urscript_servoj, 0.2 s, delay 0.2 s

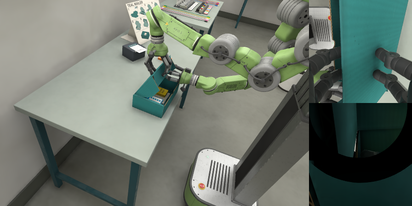R joints -35 -13 13 86 -87 -44 22, 575 -36 923, 100 -4 3, 4 100 2, 4, tips 18 -12 146, 18 8 146, -18 8 146, -18 -10 146. L joints -12 30 59 13 62 -148 -109, 582 86 976, -19 1 -98, 98 -2 -19, 42, tips 19 28 145, 18 -30 145, -18 -31 145, -18 27 145. Torso joints 723. Base. Camera 366 921 1506, 18 -74 -65, -93 -35 13
servoj([-0.6183, -0.2319, 0.2209, 1.5061, -1.5103, -0.7761, 0.3779]) # right
rq_move(248) # right
set_thumb([0.018, -0.012, 0.146]) # right
set_index([0.018, 0.008, 0.146]) # right
set_middle([-0.018, 0.008, 0.146]) # right
set_ring([-0.018, -0.010, 0.146]) # right
servoj([-0.2032, 0.5262, 1.0300, 0.2217, 1.0782, -2.5767, -1.9027]) # left
rq_move(170) # left
set_thumb([0.019, 0.028, 0.145]) # left
set_index([0.018, -0.030, 0.145]) # left
set_middle([-0.018, -0.031, 0.145]) # left
set_ring([-0.018, 0.027, 0.145]) # left
set_torso([0.723])
set_base([0.000, 0.000, 0.0000])

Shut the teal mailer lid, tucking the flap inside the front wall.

servoj([-0.6175, -0.2374, 0.2303, 1.5138, -1.4884, -0.7670, 0.3618]) # right
rq_move(185) # right
set_thumb([0.018, -0.026, 0.147]) # right
set_index([0.018, 0.025, 0.147]) # right
set_middle([-0.018, 0.034, 0.146]) # right
set_ring([-0.018, -0.026, 0.146]) # right
servoj([-0.2015, 0.5223, 1.0111, 0.2323, 1.0681, -2.5621, -1.9075]) # left
rq_move(152) # left
set_thumb([0.019, 0.033, 0.146]) # left
set_index([0.018, -0.035, 0.146]) # left
set_middle([-0.018, -0.035, 0.147]) # left
set_ring([-0.018, 0.032, 0.146]) # left
set_base([0.000, 0.000, 0.0003])
